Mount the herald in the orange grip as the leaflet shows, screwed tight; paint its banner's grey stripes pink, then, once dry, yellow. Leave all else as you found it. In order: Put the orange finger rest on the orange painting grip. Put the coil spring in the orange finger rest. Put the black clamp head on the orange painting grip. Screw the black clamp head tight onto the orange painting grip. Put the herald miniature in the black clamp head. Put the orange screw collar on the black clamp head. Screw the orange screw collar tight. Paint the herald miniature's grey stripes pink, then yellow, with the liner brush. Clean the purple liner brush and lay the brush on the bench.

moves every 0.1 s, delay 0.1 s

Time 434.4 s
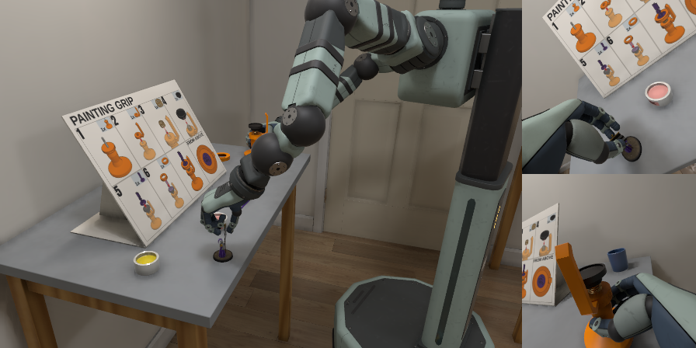C523 R495602555466541415407496536025t513520605i518558605m504557605r490556601e592548602 L482597413502598518599500490009t513472604i520449605m505452606r492466556e531502435

Lt500496500i500505500m500505499
Lt500496500i500505500m500503500
Lt500496500i500505500
Lt500499500i500501500
Rt502513497m500496498r499501501 Lt500495498i499501499m500503498r500500499
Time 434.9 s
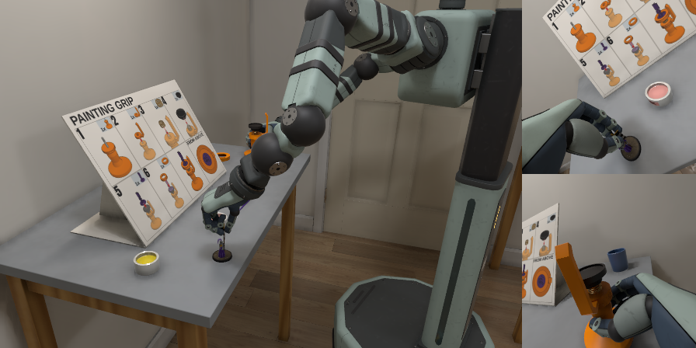C523 R495602555466541415407496536025t513520605i518558605m504557605r490556601e592548602 L482597413502598518599500490000t513468605i520455606m505457606r492466556e531502435

L501500500t501492497i499502498m500504497r500500497
hold
Lt500492498i499504499m499504498
Lr500500498
Lr500500498
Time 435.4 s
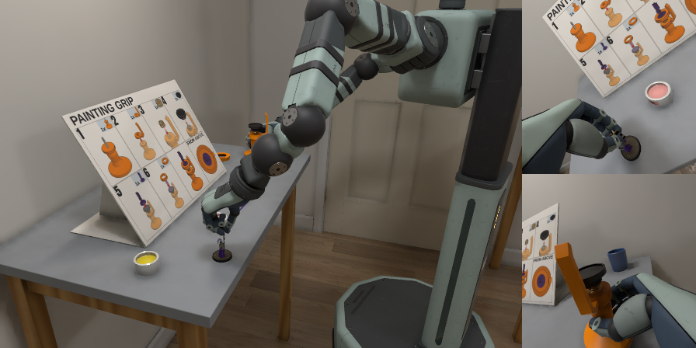C523 R495603555466541416407496536025t514520605i518558605m504557605r491556602e592548602 L482597413502598518599500490000t513467604i520455605m505458605r492466553e531502434

Lm500505498r500500498
L501498501
L500492501r500500498
L499484502
L499478504
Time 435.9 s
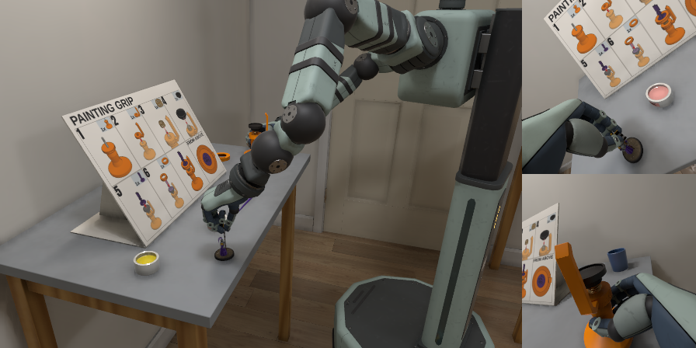C523 R495603555466541416407496536025t514520605i518558605m504557605r491556602e592548602 L481595413502598518599500490000t513467605i519456605m505458605r492466550e531502435

L499475506500501500500t500492497r500499498
L500477513
L501481521500501500500
L503486533500502500500
L505489543500503500500r500499499
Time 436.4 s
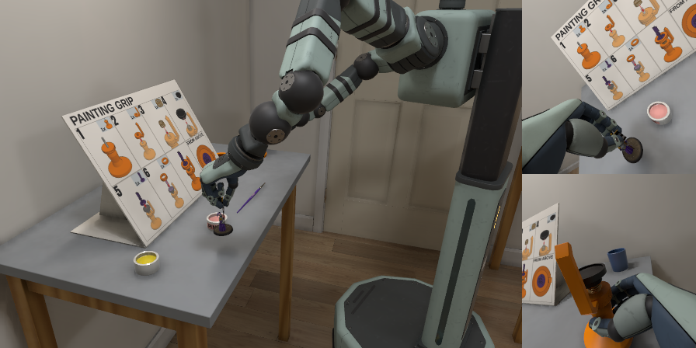C523 R495603555466541416407496536025t514520605i518558605m504557605r491556602e592548602 L481584420502598517599500489000t513467604i519456605m505458605r492465548e530492441

L506490551500504500500
L507490553500504500500
L507490554500504500500
L507491554501504499500
L506491554501504499500
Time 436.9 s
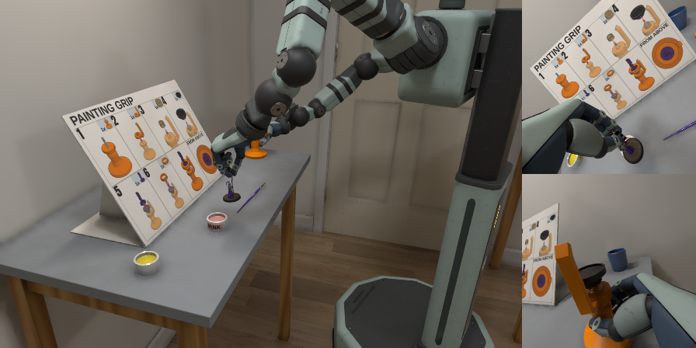C523 R495603555466541416407496536025t514520605i518558605m504557605r491556602e592548602 L484579446503599517598500482000t513467604i519456605m505458605r492464547e527480458

L506490554500504500500
L507490554500504500500
L507490554500504500500
Rt500514497i499492498m500497499 L506490554500504500500
L506490554500504500500
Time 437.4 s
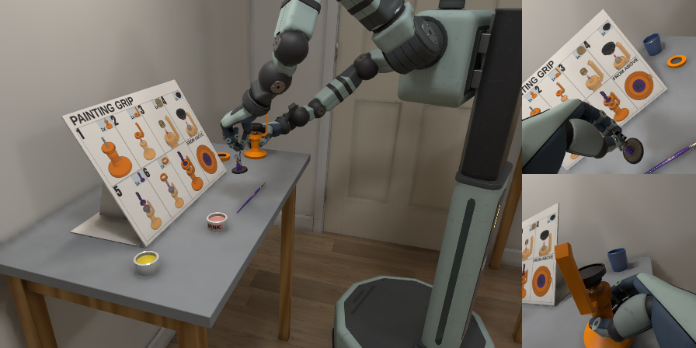C523 R495603555466541416407496536025t514520605i518558605m504557605r491556602e592548602 L487575474504599517597500475000t513467604i519456605m505458605r492464547e529471477

L507491554501504500500
L507491554501504500500
L507491554500504499500
L506490554500503500500
L507490554500503500500
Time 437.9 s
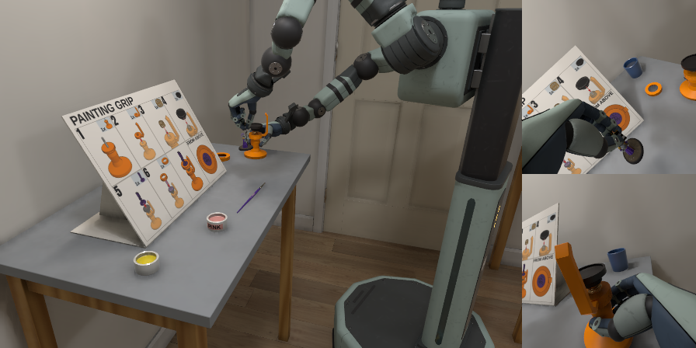C523 R495603555466541416407496536025t514521605i518558605m504557605r491556602e592548602 L489570502506598517595500468000t513467604i519456605m505458605r492464547e536466498

L507491554500504500500
L506491554500504500500
L506491553500504500500
L506491552500504500500e524500525
L506491550500504500500e518496510
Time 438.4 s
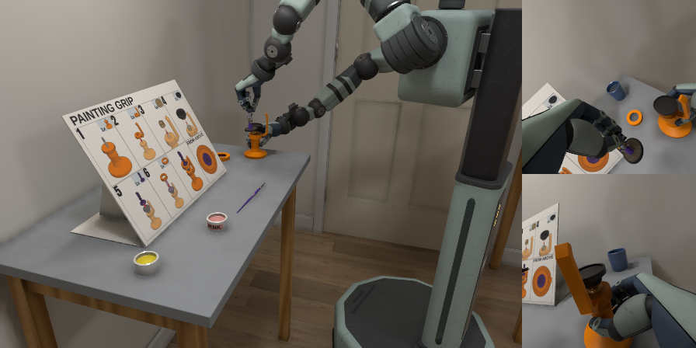C523 R495603555466541415407496536025t514521605i518558605m504557605r491556602e592548602 L492566530507598516593500462000t513467604i519456605m505458605r492464547e549465518

L506492544501503500500e512495502
L505494536501502500500e506497500
R502505500 L504499527e501499500
L503503520500501500500e498503503
L504508515i500502499m499505497e497506507
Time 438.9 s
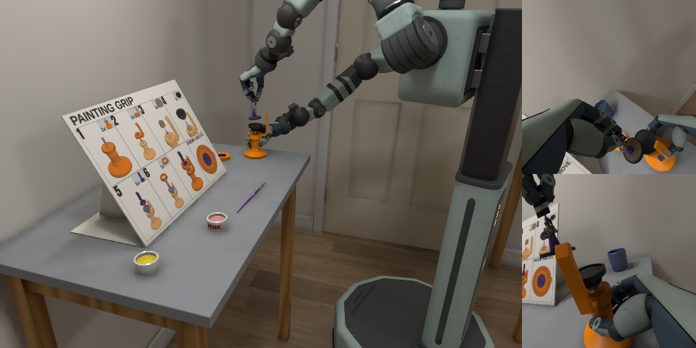C523 R495603555466541415407496535025t514521605i518558605m504557605r491556602e592548602 L494563550507598516591500459000t513467604i519456605m505458605r492464547e555463520

L504510513e495506505
L504510511e493505502
L504508509e494505502
L503505505e496504502
Le497502501
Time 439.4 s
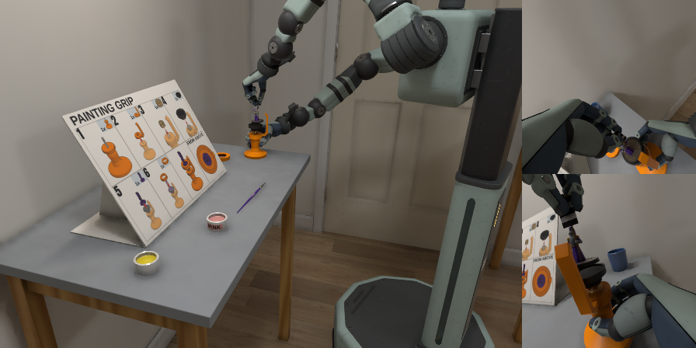C523 R495603555466541415407496535025t514521605i518558605m504557605r491556602e592548602 L496568556508598516591500458000t513467604i520455605m505459605r492464547e553465522

hold
hold
hold
hold
L500500499
L499500499
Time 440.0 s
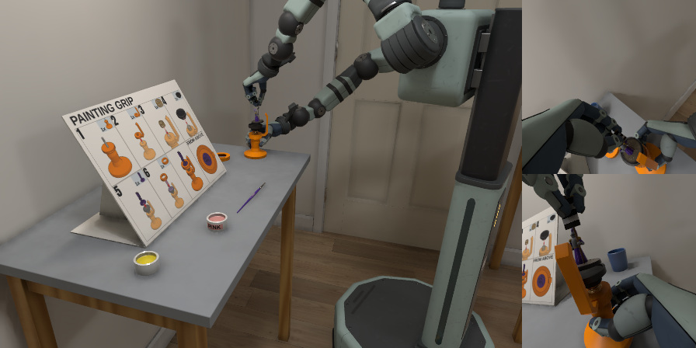C523 R495603555466541415407496535025t514521605i518558605m504557605r491556602e592548601 L496568556507598516591500458000t513467604i520455605m505459605r492464547e553465522

hold
hold
hold
L499500500498500499500
L497500500497500498500
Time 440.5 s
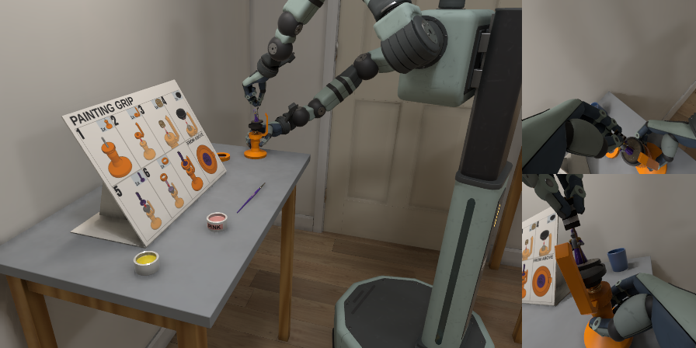C523 R495603555466541415407496536025t514521605i518558605m504557605r491556602e592548601 L496568556508598516591500458000t513467604i520455605m505459605r492464547e553466522

L496500501497500498500
L496501501497501498500
L498502500
L499503500
L501503500
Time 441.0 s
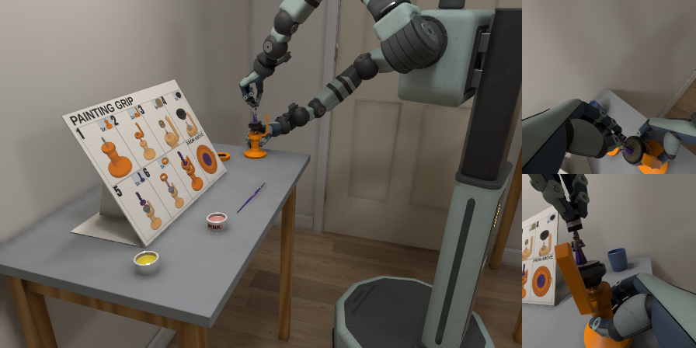C523 R495603555466541415407496536025t514521605i518558605m504557605r491556602e592548601 L494569556511599511590495458000t513467604i520455605m505459605r492464547e552467523

L500503500
L499502500t499493497
L498501500
L498500501
L498500501
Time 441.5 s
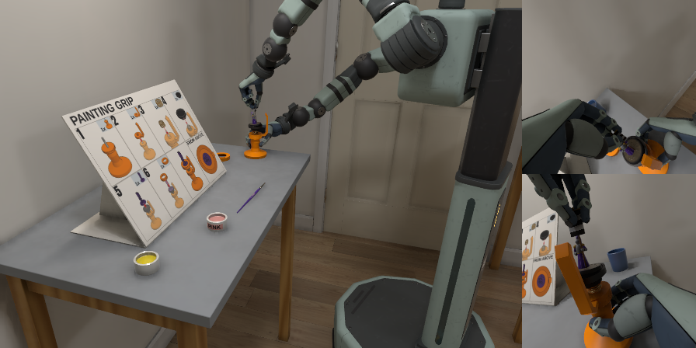C523 R495603555466541415407496536025t514521605i518558605m504557605r491556602e592548601 L494570556511599511590495458000t512467604i520455605m505459605r492464547e551468523

L501501499502499504500
L505501497504499508500
L509502497504500510500e503499500
L509502497504500509500e498499496
L505501497503500506500
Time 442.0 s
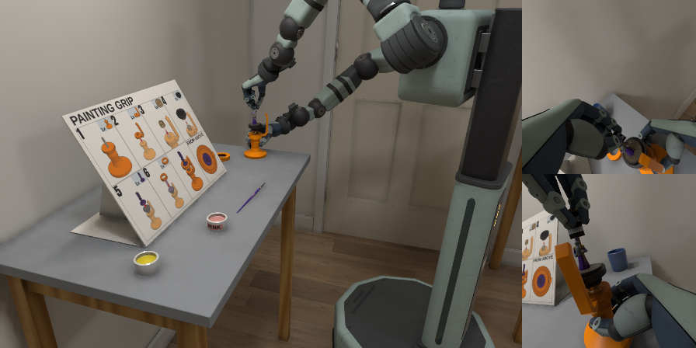C523 R495603555466541415407496536025t514521605i518559605m504557605r491556602e592548601 L495571556500599516591507458000t512467604i520455605m505459605r492464547e552467524

hold
L501500500
hold
hold
hold
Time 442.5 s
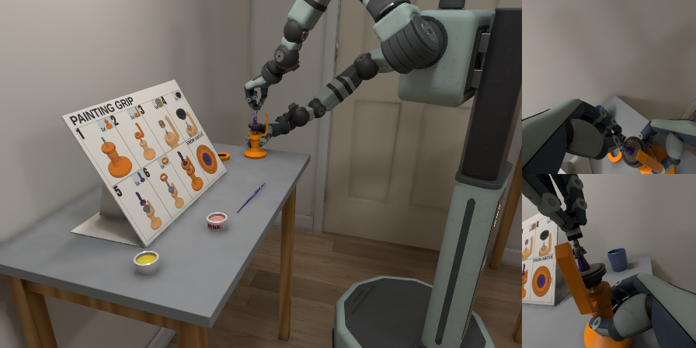C523 R495603555466541415407496536025t514521605i518559605m504557605r491556602e592548602 L496571555497598518590511458000t512467604i520455605m505459605r492464547e552467523

Lt500496499i500502499m500502499
Lt501500500i500501500m500501500
Lt500501500i500499500m500499500
hold
Lt499501500i500498500m500498500
Li500498500
Rt499513496m500497500 Lt500505500i500495500m500495500
Lt500509500i500492500m500488500r500501504
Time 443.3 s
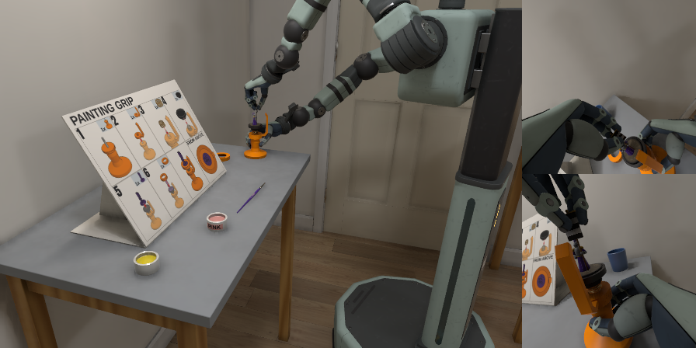C523 R495603555466541415407496536025t514521605i518559605m504557605r491556602e592548602 L496571555497598518590511458002t512469604i520453605m505457605r492464547e552467523

Lt500510500i500491500m500487500r500502505
Lm500490500r500502506
Lt500503500r500501505
hold
hold
